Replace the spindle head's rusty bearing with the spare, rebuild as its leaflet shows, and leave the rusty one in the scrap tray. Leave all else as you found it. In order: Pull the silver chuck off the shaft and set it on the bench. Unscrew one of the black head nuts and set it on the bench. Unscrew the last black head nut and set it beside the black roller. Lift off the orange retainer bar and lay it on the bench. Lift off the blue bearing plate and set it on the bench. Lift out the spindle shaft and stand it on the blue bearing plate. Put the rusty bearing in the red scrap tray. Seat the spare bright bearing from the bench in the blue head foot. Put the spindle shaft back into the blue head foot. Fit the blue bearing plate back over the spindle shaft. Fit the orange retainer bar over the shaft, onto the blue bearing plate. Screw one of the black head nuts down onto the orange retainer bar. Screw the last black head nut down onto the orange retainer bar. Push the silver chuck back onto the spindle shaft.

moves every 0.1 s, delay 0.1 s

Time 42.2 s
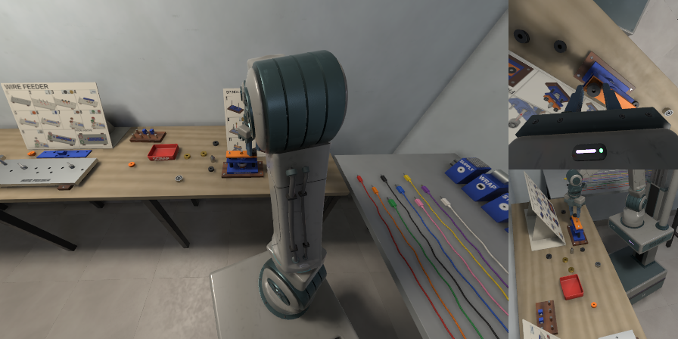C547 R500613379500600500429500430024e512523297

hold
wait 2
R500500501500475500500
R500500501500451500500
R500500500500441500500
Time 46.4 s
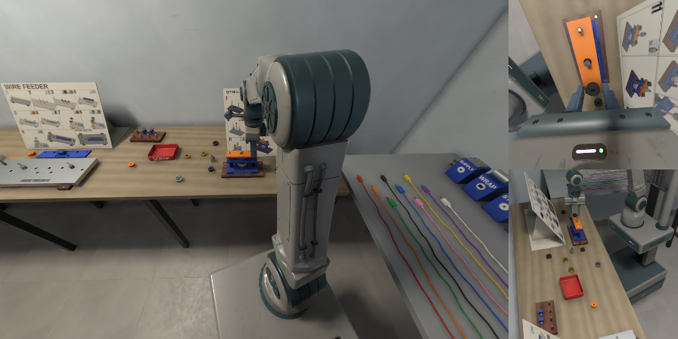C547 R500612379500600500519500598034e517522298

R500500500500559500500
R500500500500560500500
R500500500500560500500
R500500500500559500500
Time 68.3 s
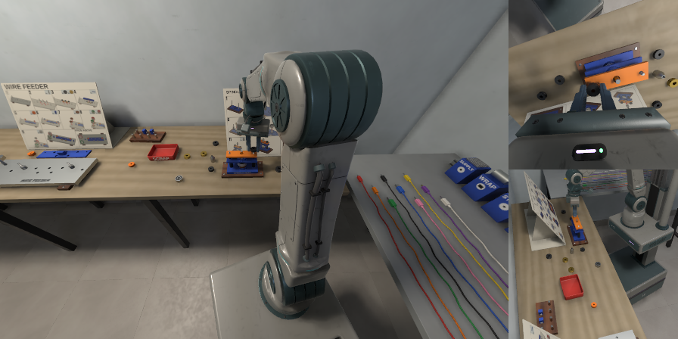C547 R500609379500600499401500516024e520522298

R518498489500535500500
R522507487500543500500
R524513486500546500500
R524516486500547500500
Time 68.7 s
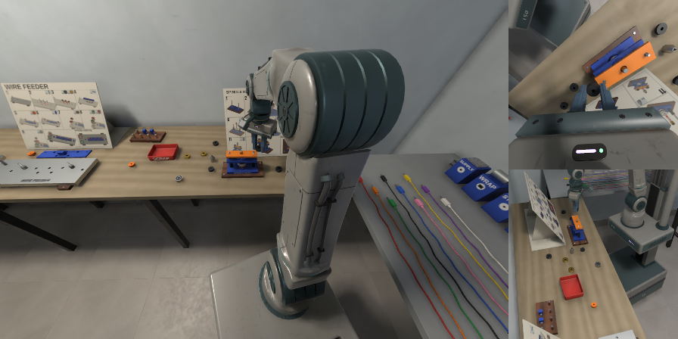C547 R507607375500600500418500557024e522521293

R524517485500546500500
R523524486500544500500
R520532488500540500500
R513541493500526500500
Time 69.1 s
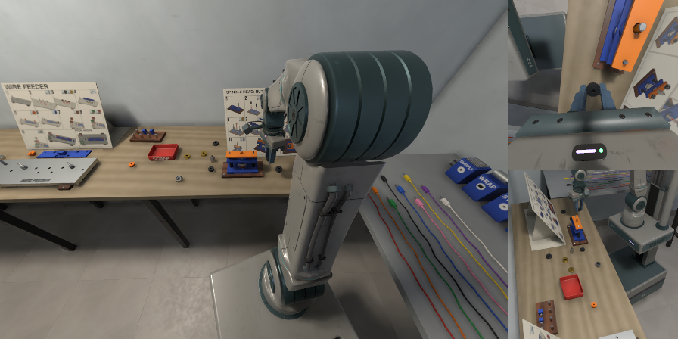C547 R517616369500600500472500596024e524520289

R506544497500511500500
R502537499500503499500
R500526500e493504515
R499515500500500500500
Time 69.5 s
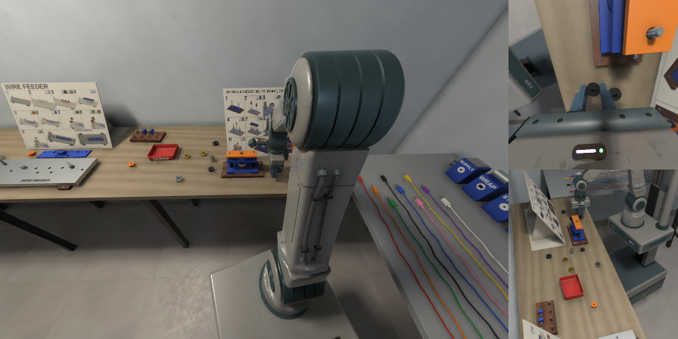C547 R521633367500600499497501600024e523522296

R499509500
R501504500
hold
hold
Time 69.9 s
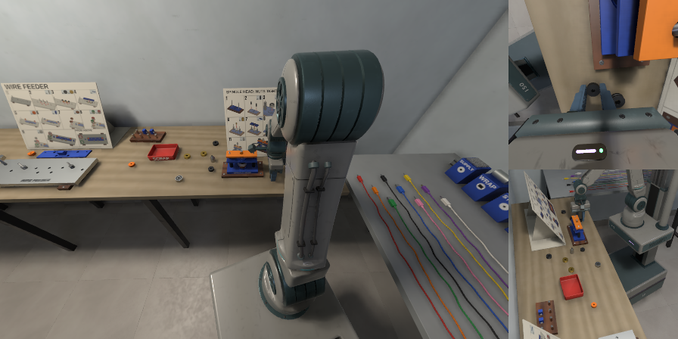C547 R520637367500600500497500600024e522522299

R500501500500500500515
R500500500
hold
R500498500
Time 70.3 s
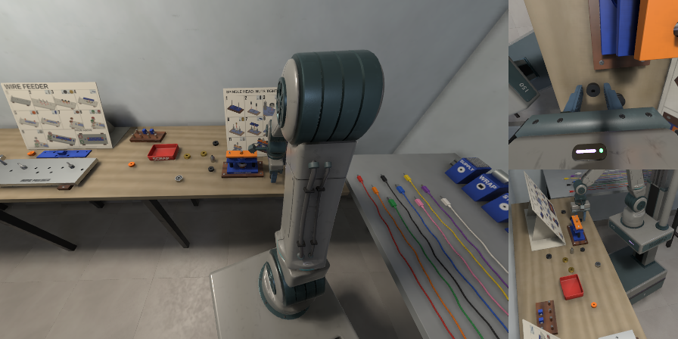C547 R520638367500600499497501600039e522522299

R500490500
R500480500500500500503
R499468500
R496459501500500500504
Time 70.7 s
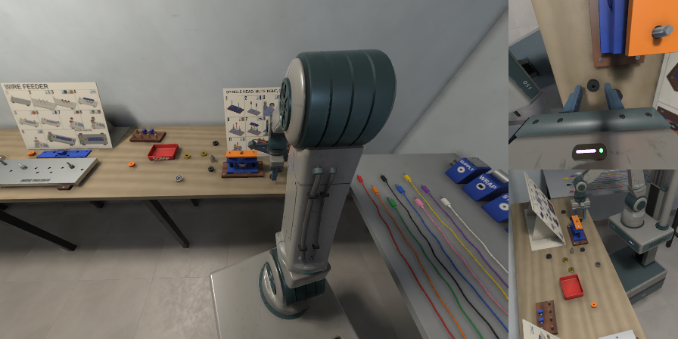C547 R520632367500600500497500600042e522522296

R489456503
R481458507500500500503
R472467511
R463476514
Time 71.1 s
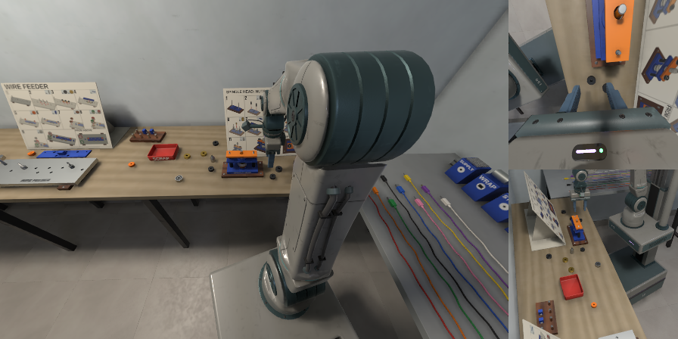C547 R514613369500600500497500600049e523520288

R457485516
R456493516
R459503515
R464512513
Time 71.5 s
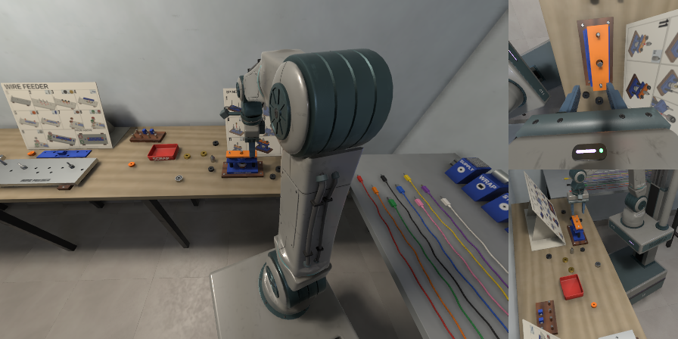C547 R496608375501600500497500600049e520521294

R477517508
R491516504
R499510501
hold
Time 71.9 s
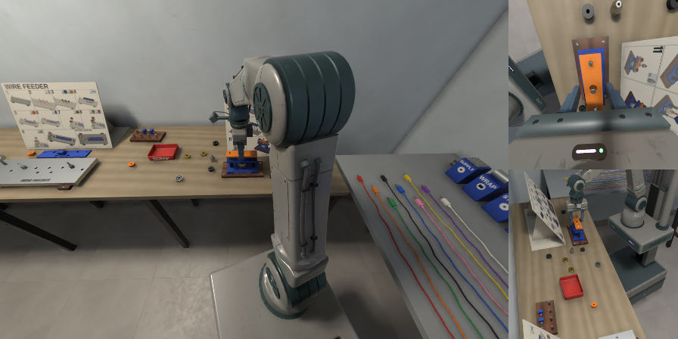C547 R488614378501600500497500600049e515523301

hold
hold
R500501500
R500502499500500500460
R500502499500500500460
